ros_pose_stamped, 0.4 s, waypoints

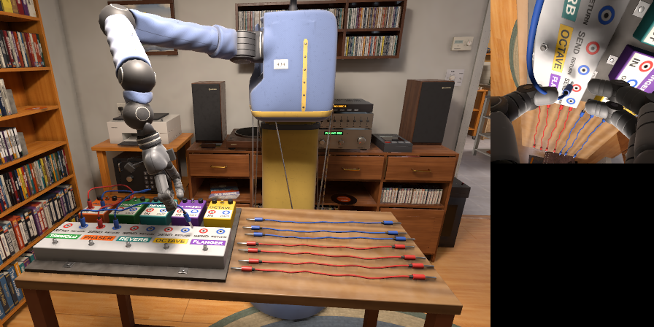R 818 -340 157, 0 28 -96, -96 -26 -7, 36, tips 0 -29 159, 15 28 160, -15 29 160. Base. Camera 1542 -36 537, -94 -13 -33, -13 99 -1
pose: {position: {x: 0.8176, y: -0.3399, z: 0.1571}, orientation: {x: -0.788, y: 0.599, z: 0.088, w: 0.114}}
gripper: {position: 0.0356}
thumb: {thumb_x: 0.0000, thumb_y: -0.0295, thumb_z: 0.1588}
index: {index_x: 0.0152, index_y: 0.0285, index_z: 0.1604}
middle: {middle_x: -0.0152, middle_y: 0.0286, middle_z: 0.1599}
base: {forward: 0.0000, left: 0.0000, turn_left: 0.000}

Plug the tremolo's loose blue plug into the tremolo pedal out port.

pose: {position: {x: 0.8311, y: -0.3502, z: 0.1531}, orientation: {x: -0.890, y: 0.445, z: 0.050, w: 0.088}}
gripper: {position: 0.0362}
thumb: {thumb_x: 0.0000, thumb_y: -0.0299, thumb_z: 0.1587}
index: {index_x: 0.0152, index_y: 0.0286, index_z: 0.1603}
middle: {middle_x: -0.0152, middle_y: 0.0288, middle_z: 0.1598}
base: {forward: 0.0001, left: 0.0001, turn_left: 0.000}
